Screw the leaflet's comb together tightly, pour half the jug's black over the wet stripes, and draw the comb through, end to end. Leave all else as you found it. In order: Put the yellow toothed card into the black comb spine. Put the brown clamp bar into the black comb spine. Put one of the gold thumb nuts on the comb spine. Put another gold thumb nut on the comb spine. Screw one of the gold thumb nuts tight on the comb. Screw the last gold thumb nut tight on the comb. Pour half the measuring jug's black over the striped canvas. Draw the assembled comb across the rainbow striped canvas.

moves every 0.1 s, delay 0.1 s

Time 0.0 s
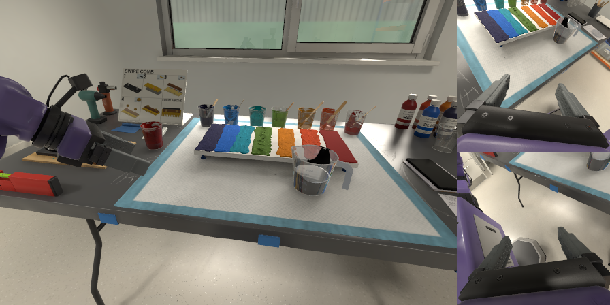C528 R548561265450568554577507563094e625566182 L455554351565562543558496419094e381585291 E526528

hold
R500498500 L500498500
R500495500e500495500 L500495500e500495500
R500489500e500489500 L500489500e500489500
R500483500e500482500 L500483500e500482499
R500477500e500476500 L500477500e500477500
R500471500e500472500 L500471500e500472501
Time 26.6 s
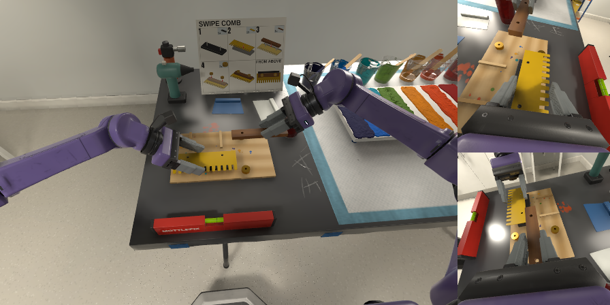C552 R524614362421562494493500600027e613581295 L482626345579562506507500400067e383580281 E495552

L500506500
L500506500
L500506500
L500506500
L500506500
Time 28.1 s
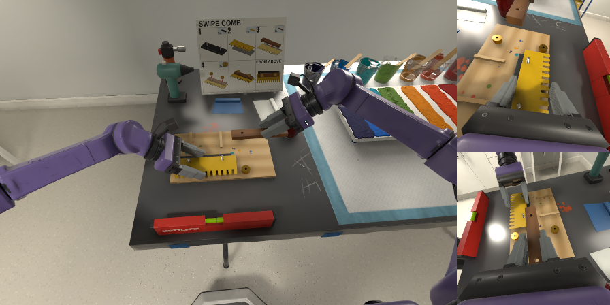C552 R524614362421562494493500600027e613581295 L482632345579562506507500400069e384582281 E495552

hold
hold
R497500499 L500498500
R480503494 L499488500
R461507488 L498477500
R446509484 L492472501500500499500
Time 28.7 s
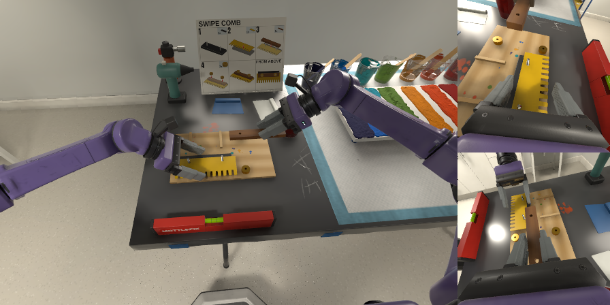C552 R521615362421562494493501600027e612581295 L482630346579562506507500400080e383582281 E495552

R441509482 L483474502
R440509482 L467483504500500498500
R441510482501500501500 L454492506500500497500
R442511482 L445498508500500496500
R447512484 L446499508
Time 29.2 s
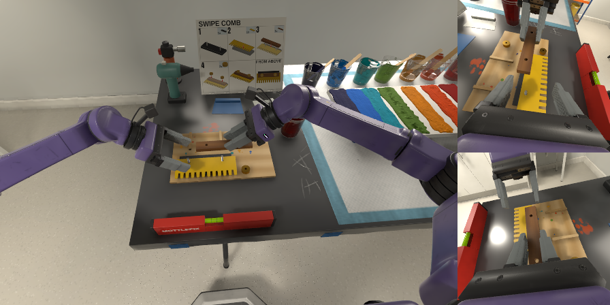C552 R497619355421562494493500600027e604584302 L470622347580560506508500400080e379578276 E495552

R463514488 L461500505500500497500
R481515493500500500500 L480500502
R494511497
R500506500
hold
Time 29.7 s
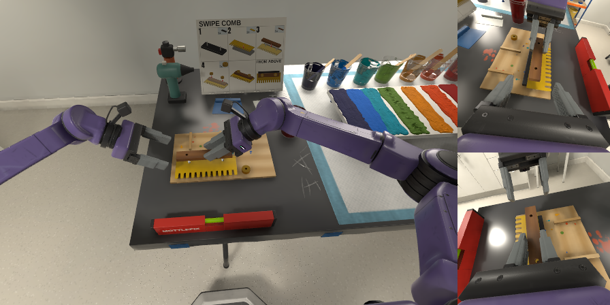C552 R485624351421561494493500600027e597586306 L458622349582557506508500400080e376579271 E495552

R500500500
hold
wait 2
R501501500
R501503500
R501505500
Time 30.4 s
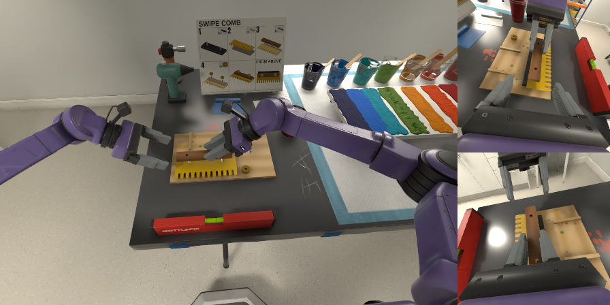C552 R485625351421562494493500600027e597587306 L458622349582557506508500400080e376579271 E495552

R500506500
R500507500
R500507500
R500507500
R500507500
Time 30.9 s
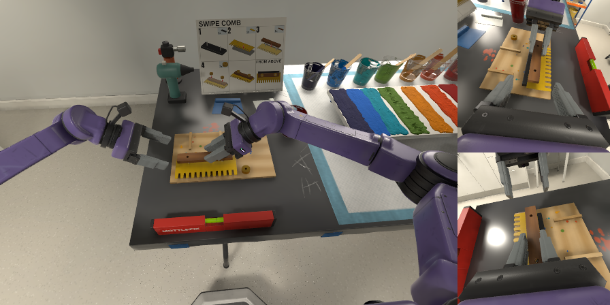C552 R485627351421562494493500600027e597588306 L458622349582557506508500400080e376579271 E495552

R500507500
R500506500
R500506500
R500505500
hold
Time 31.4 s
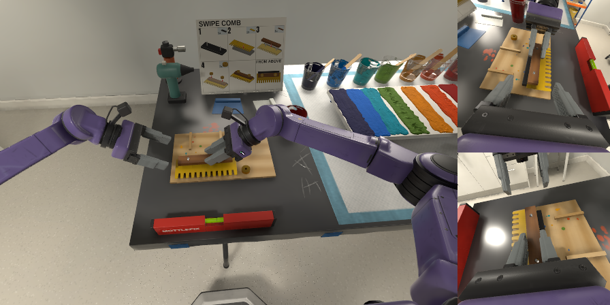C552 R485630351421562494493500600027e596589305 L458622349582557506508500400080e376579271 E495552

hold
hold
hold
R500500500500500500519
hold
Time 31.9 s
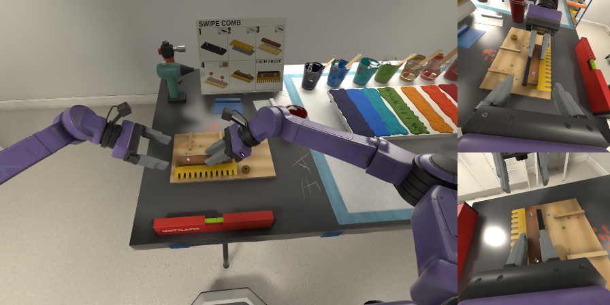C552 R485631351421562494493500600029e596589305 L458622349582557506508500400080e376579271 E495552

hold
hold
R501493500
R501480501
R508474510500508500500
R519479524500521500500
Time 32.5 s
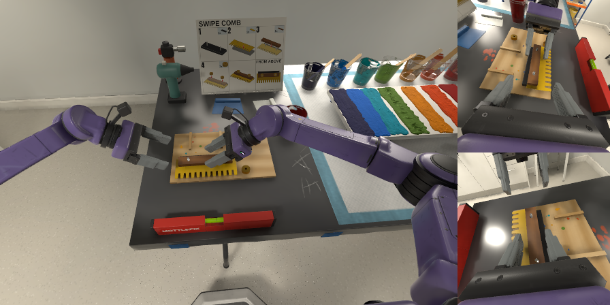C552 R485629351421562494493500600046e596588305 L458622349582557506508500400080e376579271 E495552

R532490539500535500500e525492486
R540498548500543500500
R544501551500546500500
R546502552500547501500
R540505545501541501500
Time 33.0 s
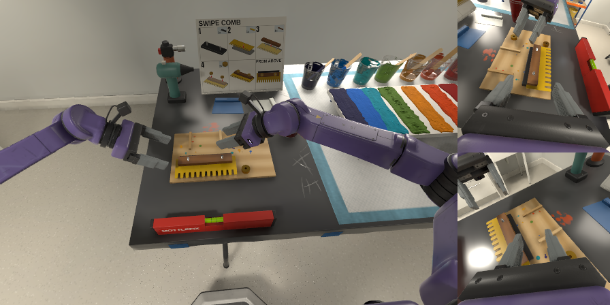C552 R497624366428562530538500593046e605583301 L458622349582557506508500400080e376579271 E495552

R529512532501529501500
R517514518501517500500
R508511508
hold
hold
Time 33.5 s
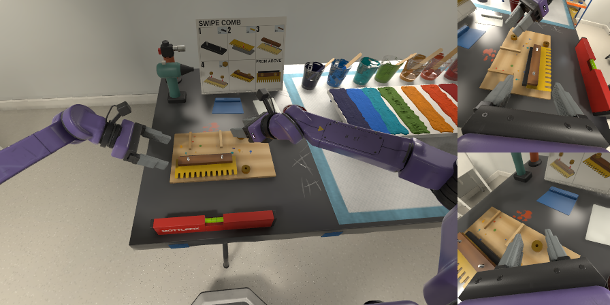C552 R509628379444561556571500571046e607583299 L458622349582557506508500400080e376579271 E495552

hold
R500507500500505500500
R501512500500510500500
R501516500500513500500
R501516501500513500500
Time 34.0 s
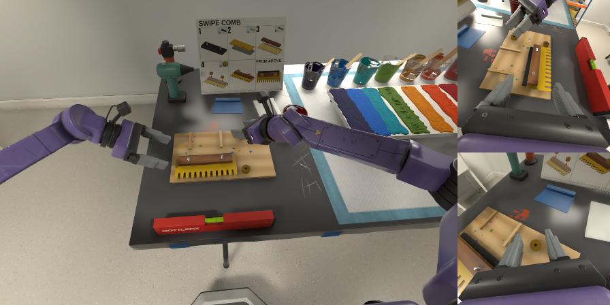C552 R509630379447562559574500567046e607585299 L458622349582557506508500400080e376579271 E495552

R500511501500509500500
hold
R500501500501502500500
hold
hold
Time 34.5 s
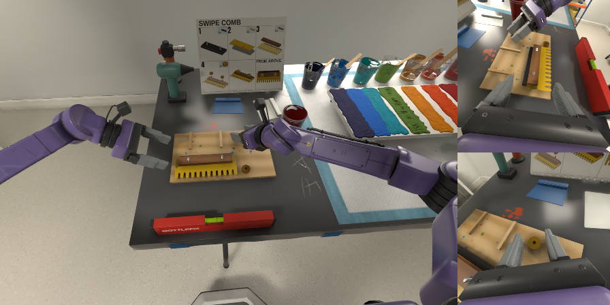C552 R509634379455562565582500557046e605588300 L458622349582557506508500400080e376579271 E495552

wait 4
R501501500
hold
hold
hold
R500500500499500500460
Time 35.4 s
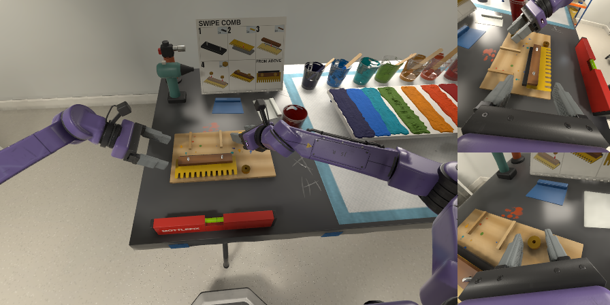C552 R510634379455561565582500557046e605588300 L458622349582557506508500400080e376579271 E495552

R500500500499500500460
R500499500500500500462
hold
hold
hold
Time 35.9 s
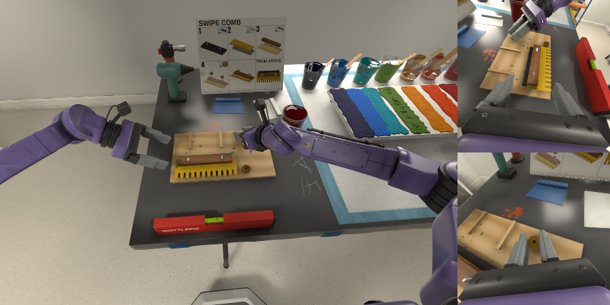C552 R510634379455561565582500557025e605588300 L458622349582557506508500400080e376579271 E495552

R500498499
R500486499
R499472499
R495464497500496500500e503487501
R487466491500491500500
R471477481500480500500
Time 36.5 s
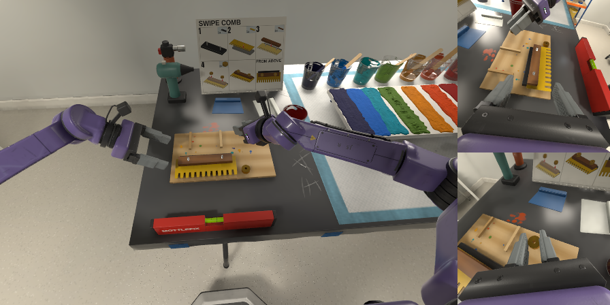C552 R509626379454561564581500559025e606585300 L458622349582557506508500400080e376579271 E495552

R456488471500470500500
R446495464500463500500
R443498461500459500500e480499514
R442499459500458501500
R443500458499458501500
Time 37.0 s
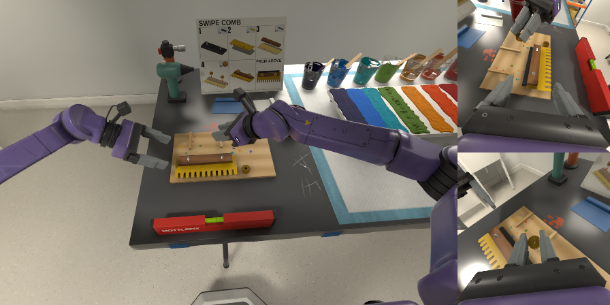C552 R490621366431562537547499588025e602581304 L458622349582557506508500400080e376579271 E495552

R444501458499458501500
R448502460500460501500
R463505470500471501500
R480508483
R494508493
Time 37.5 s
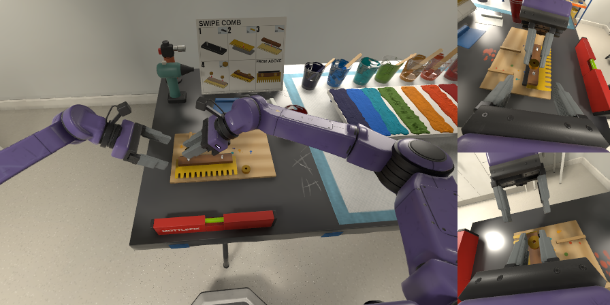C552 R469623351422562496495500600025e587585311 L458622349582557506508500400080e376579271 E495552

hold
hold
R500501500
hold
hold
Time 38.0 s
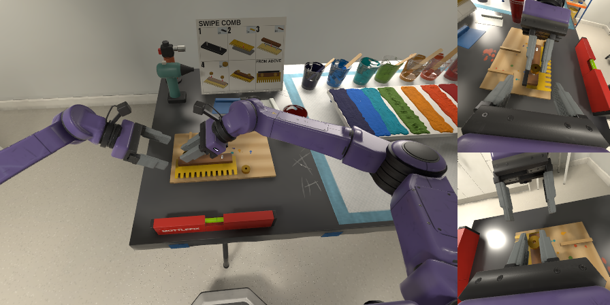C552 R469625350421562494493500600025e585587311 L458622349582557506508500400080e376579271 E495552

hold
R500501500
R500502500
R500503500
R500504500
R500504500
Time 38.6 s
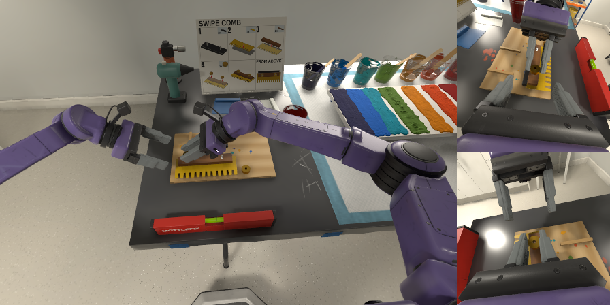C552 R468625350421562494493500600025e585587311 L458622349582557506508500400080e376579271 E495552

R500504500
R500504500
R500503500
R500502500
hold
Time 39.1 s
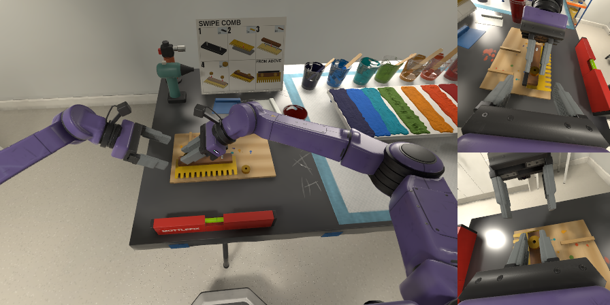C552 R468627350421562494493500600025e584588311 L458622349582557506508500400080e376579271 E495552

hold
R500501500500500500517 L500500500500500500466
hold
hold
hold
R501493500
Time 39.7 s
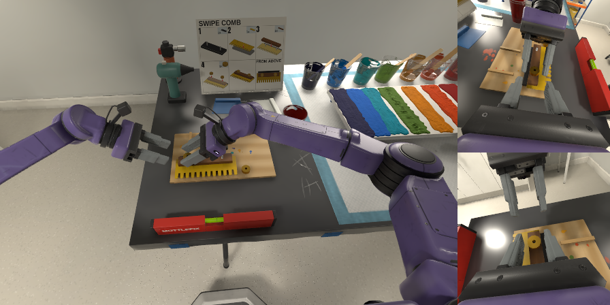C552 R468627350421562494493500600042e584588311 L458622349582557506508500400046e376579271 E495552

R502483499
R511479498507493496500
R525486496520481487500
R538495495532469479500
R547501494536460475500
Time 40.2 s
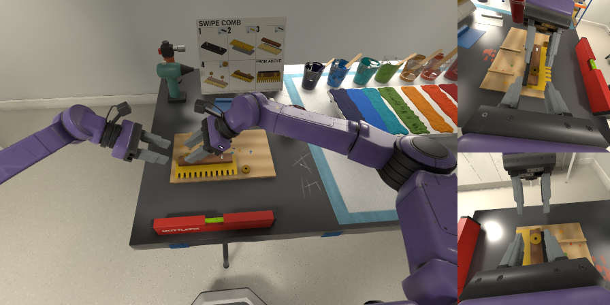C552 R473622349427568494481488598042e586583311 L458622349582557506508500400046e376579271 E495552

R552504493535455473500
R554505493531451472500
R555505493527449471500 L510506501
R555504494523447470500 L529518502501501501500
R554504494519446470500 L536525502
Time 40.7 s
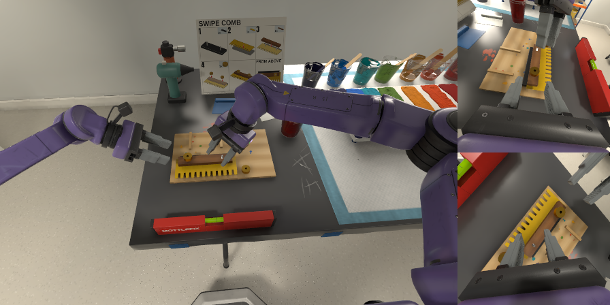C552 R495624346463593496419470551042e590567311 L460623349582557506508500400046e376579271 E495552

R553505494514445470500 L528525501
R544510495509454475500 L513518501
R529519497504471483500
R514521498
R506516499
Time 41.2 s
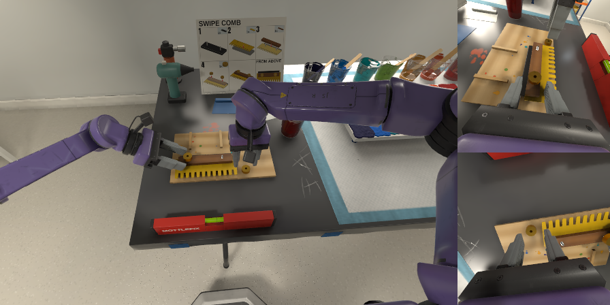C552 R512628344498600500401498488042e588554310 L468631350582558506507500400046e380582277 E495552

R502507500
hold
hold
L500500500
hold
hold
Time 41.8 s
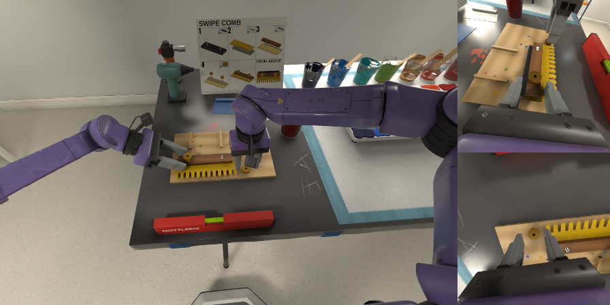C552 R513631344500600500401500486042e587555310 L468631350582558506507501400046e380582276 E495552

hold
L500501500
hold
hold
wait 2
R500506500500497500500 L501499500500500500460
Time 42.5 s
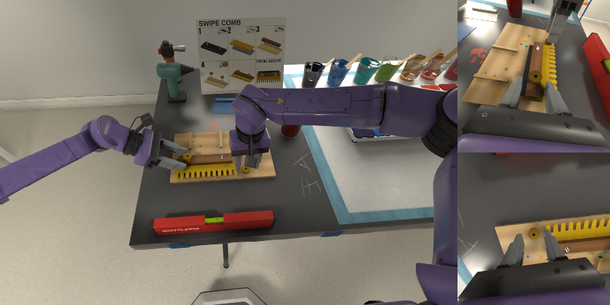C552 R513631344500600500401500486042e587555310 L468631350582558506507501400046e380583276 E495552

R500511500500494500500 L501499500500500500460
R500516500500491500500 L500500500500500500473
R500516500500491500500 L500500500
R500512500
hold
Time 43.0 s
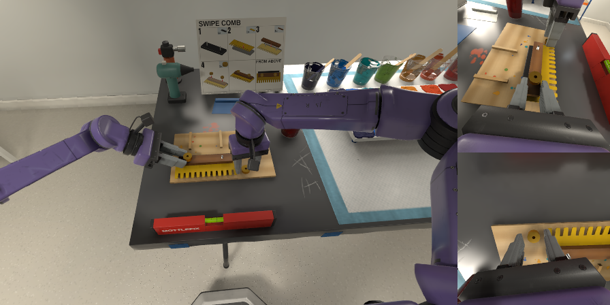C552 R513635344499600500403499477042e587557311 L468631350581558506507501400027e380583277 E495552

hold
R500509499499499499500
hold
hold
R501509499499499498460
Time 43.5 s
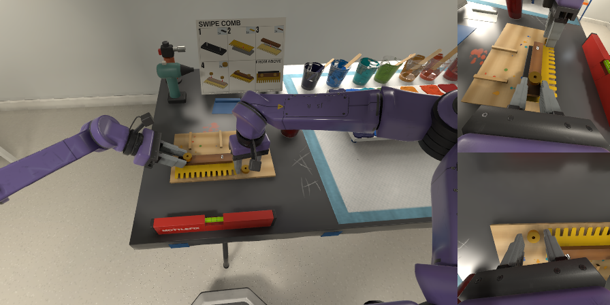C552 R513635345498600501403498476041e587557311 L468631350581558506507501400027e380583277 E495552

hold
hold
R504509500
hold
hold
R504502500 L499501502
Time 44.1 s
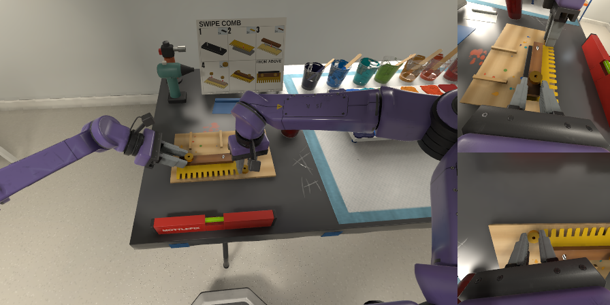C552 R512635345498600501403498475024e587557311 L469631350582557506507501400027e380583277 E495552

R504490500
R503478501
R498469502
R486471505
R471480511 L499500499
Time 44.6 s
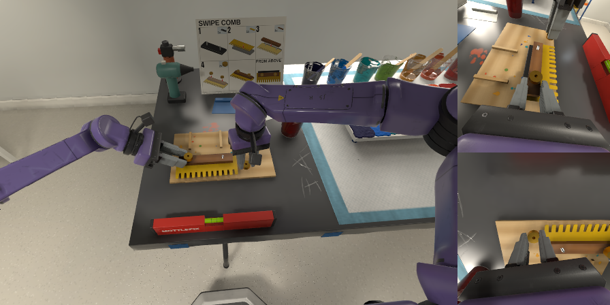C552 R512628344500600500403500475023e587554310 L468631350581558506507500400027e380583276 E495552

R460491517
R454499520
R461505516
R476509510
R490510504
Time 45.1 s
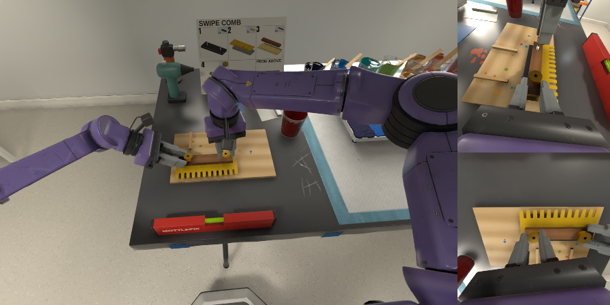C552 R497625351500600499403500475023e572553314 L469631350582557506507500400027e380583276 E495552

hold
hold
R499507501
hold
hold
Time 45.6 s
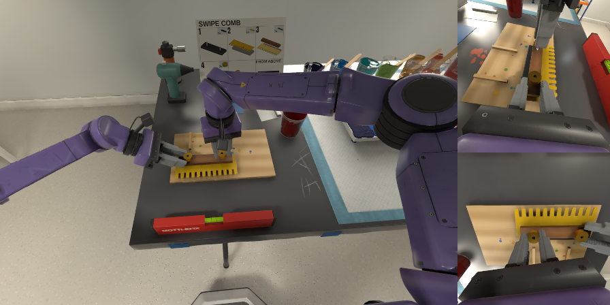C552 R496626352500600500403500475024e569554315 L468631350581558506507501400027e380583277 E495552

hold
R500507502
R501509504
R501510504
R501511504
R501512503
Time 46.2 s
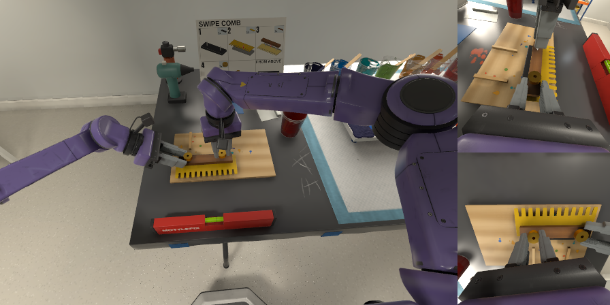C552 R495626352500600500403500475024e569555315 L468631350581558506507501400027e380583277 E495552

R501512502
hold
R501511501
hold
hold
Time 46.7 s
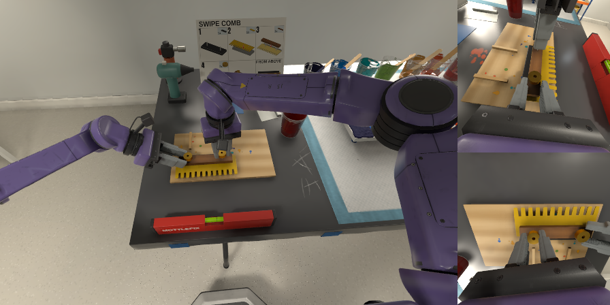C552 R495627353500600500403500475024e569555315 L468631350581558507507501400027e380583277 E495552

hold
R501506501
R501502501
R502501502
R502500502
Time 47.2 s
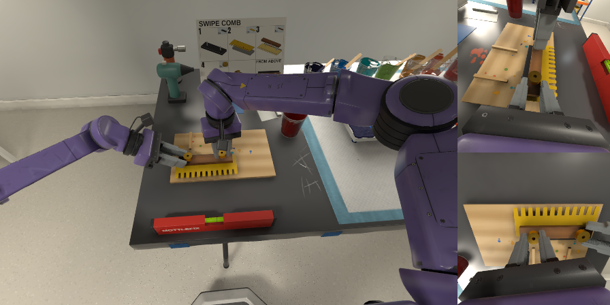C552 R495627352500600500403500475024e569555315 L468631350582558506507501400027e380583277 E495552

hold
hold
R501499500
hold
hold
hold
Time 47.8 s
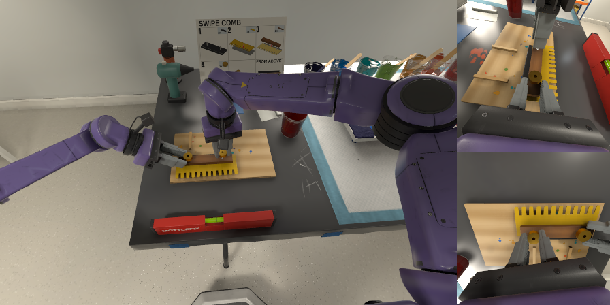C552 R496627352500600500403500475024e569555314 L468631350582558506507500400027e380583276 E495552

hold
R500501499
R500502499
R500503500
R500504500
R500505500
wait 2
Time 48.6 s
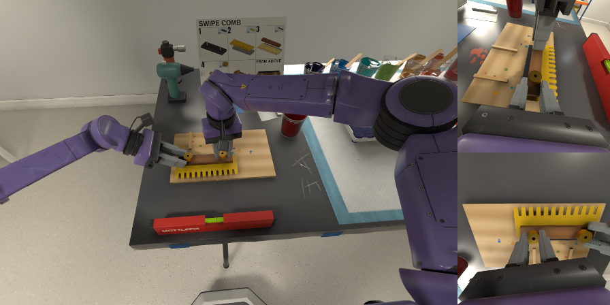C552 R496628352500600500403500475024e569555315 L468631350582558506507500400027e380583276 E495552

hold
R500500500500524499500e500505501
R501500500500548499500
R501500500500566499500
R501500500501571499500
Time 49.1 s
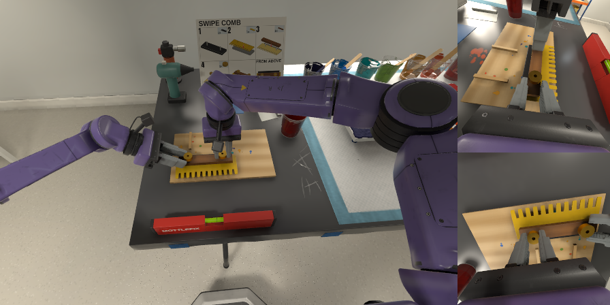C552 R496628352500600500400500497024e569557315 L468631350581558506507500400027e380583276 E495552

R501500500501573499500
R501500499501573499500
R501500499500573500500
R500500499500573500500
R500500500501574500500
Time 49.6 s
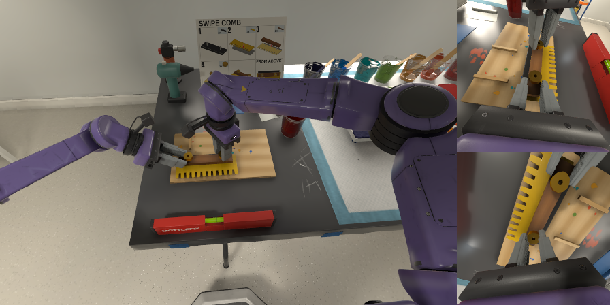C552 R496628352501600500448500585024e570559315 L468631350582558506507500400027e380583276 E495552

R500500500501574500500
R500500499501574500500
R500500499501573500500
R500500499501573500500e503511501
R500500500501573500500
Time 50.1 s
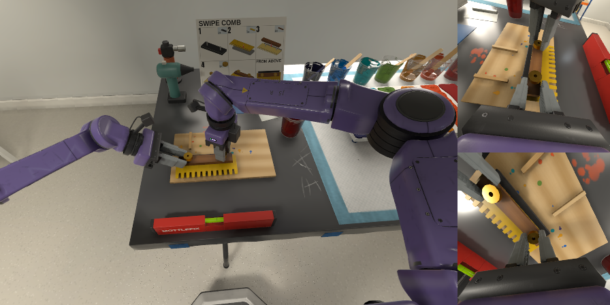C552 R496628352501600500550500586023e571561315 L468631350582558506507501400027e380583276 E495552

R499500500501573500500
R499500500501574500500
R499500500500574500500
R500500500500574500500
R500500500500573500500
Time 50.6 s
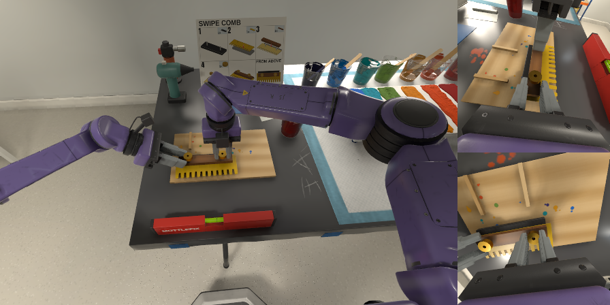C552 R496629352500600500600500497024e571566316 L468631350582558506507501400027e380583276 E495552

R500500501501573500500
R500500501501573499500
R500500501501574500500
R500500501500574500500
R500500500500574500500
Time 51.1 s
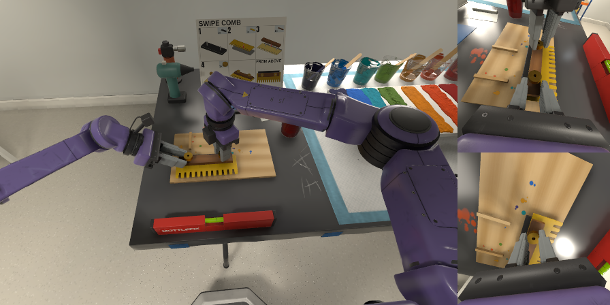C552 R496629352500600500545500411024e571570316 L468631350582558506507501400027e380583276 E495552

R500500500500573500500
R500500500501569500500e501516499
R500500500501549500500
R500500500500527500500
hold
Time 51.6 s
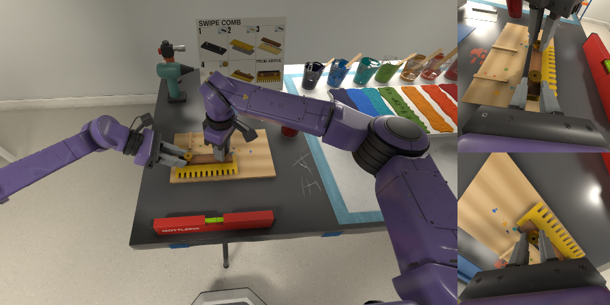C552 R496628352500600500449501414023e571576316 L468631350582558506507501400027e380583276 E495552

hold
R500500500
hold
R500500500500499500511
R500500500500497500500
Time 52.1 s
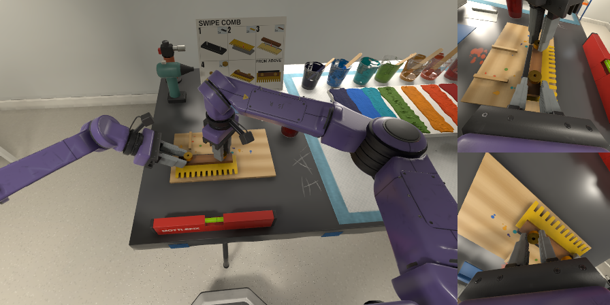C552 R496628352500600500442500418024e571576316 L468631350582558506507501400027e380583276 E495552

R500500500500483500500
R500500500500460500500
R500500500500440500500
R501501500500429500500
R501500500500425500500
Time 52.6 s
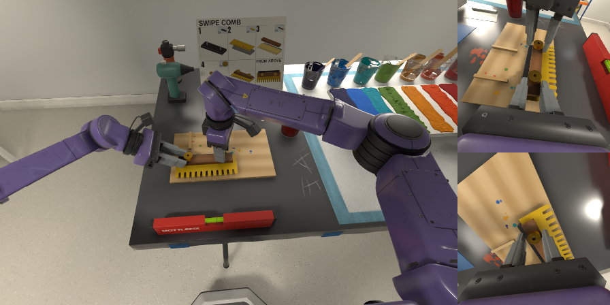C552 R496628352500600500486500401035e571574316 L468631350582558506507500400027e380583276 E495552

R501501500500424500500
R500500500500424500500
R500500500500424500500
R500500499500424500500
R500500500500424500500
